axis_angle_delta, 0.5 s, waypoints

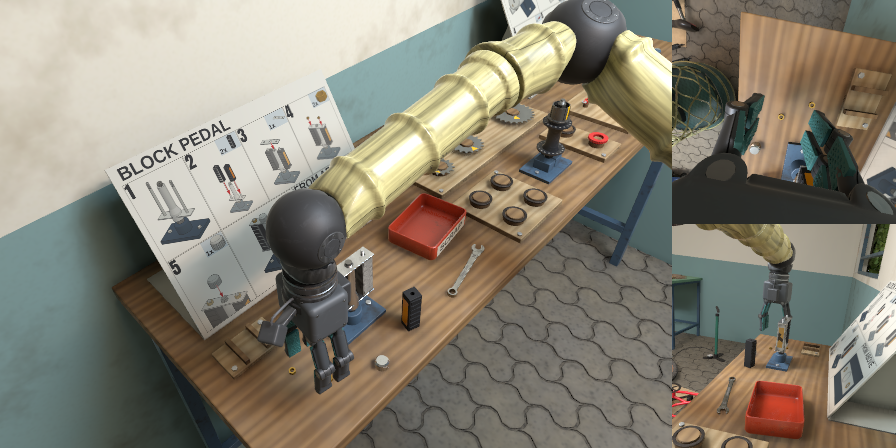R 729 -53 74, 3 4 -100, 85 -53 0, 61. Camera 525 294 667, 31 -68 -66, -93 -37 -6

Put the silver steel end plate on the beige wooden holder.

position: 0.4 -3.3 10.0; rotation: 0.21 -0.28 -0.94 43.5; gripper: 10.4
